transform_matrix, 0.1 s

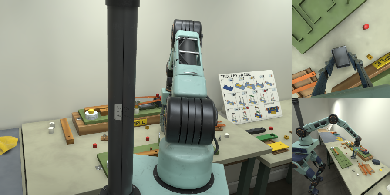R 654 58 27, 0 0 -100, -16 99 0, 55. Base. Camera -582 27 627, 93 11 -35, 14 -99 4
matrix: -0.987 -0.159 0.004 0.654 -0.159 0.987 -0.001 0.058 -0.004 -0.001 -1.000 0.027; gripper: 0.055
base: 0.000 0.000 0.000

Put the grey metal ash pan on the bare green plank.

matrix: -0.990 -0.142 0.004 0.652 -0.142 0.990 -0.001 0.058 -0.004 -0.001 -1.000 0.039; gripper: 0.050
